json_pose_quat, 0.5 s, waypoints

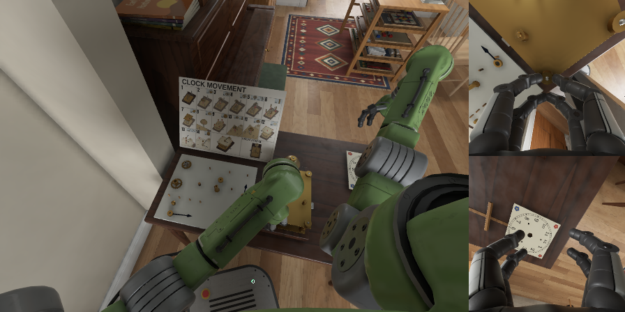R 461 -594 204, 0 0 -100, 100 0 0, 69, tips 18 -43 146, 18 43 147, -18 43 147, -18 -43 147. L 277 -158 113, 0 0 -100, -91 -41 0, 13, tips 18 15 145, 18 -15 145, -18 -5 145, -18 4 145. Base. Camera 103 -19 747, 55 -12 -82, -21 -98 0
{"right": {"position": [0.461, -0.594, 0.204], "rotation": [0.001, -0.707, -0.707, -0.001], "gripper": 0.069, "thumb": [0.018, -0.043, 0.146], "index": [0.018, 0.043, 0.147], "middle": [-0.018, 0.043, 0.147], "ring": [-0.018, -0.043, 0.147]}, "left": {"position": [0.277, -0.158, 0.113], "rotation": [0.001, -0.839, 0.545, 0.000], "gripper": 0.013, "thumb": [0.018, 0.015, 0.145], "index": [0.018, -0.015, 0.145], "middle": [-0.018, -0.005, 0.145], "ring": [-0.018, 0.004, 0.145]}, "base": [0.000, 0.000, 0.000]}

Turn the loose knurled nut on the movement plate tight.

{"right": {"ring": [-0.018, -0.044, 0.147]}, "left": {"position": [0.294, -0.161, 0.114], "rotation": [0.001, -0.485, 0.875, 0.002], "gripper": 0.000, "thumb": [0.018, -0.015, 0.126], "index": [0.018, 0.029, 0.115], "middle": [-0.018, 0.037, 0.110], "ring": [-0.018, -0.038, 0.109]}}
